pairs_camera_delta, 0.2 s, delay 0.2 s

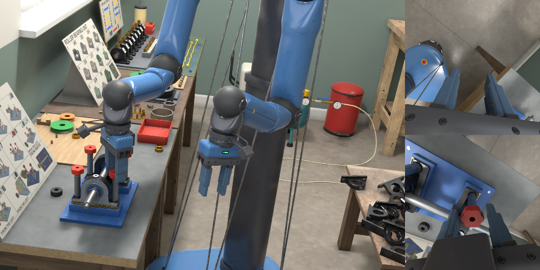R -232 101 1432, -9 91 41, 57 39 -72, 45. L 24 133 1303, -17 94 30, -89 -1 -46, 40. Base. Camera 832, 9 -91 -41

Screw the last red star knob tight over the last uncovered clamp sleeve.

R: position x=+0 y=+0 z=+1 rotation rx=+2.2 ry=-21.1 rz=-9.6 grip=-14 | L: position x=+0 y=+0 z=+0 | base forward=+0 left=+0 turn_left=+0.0
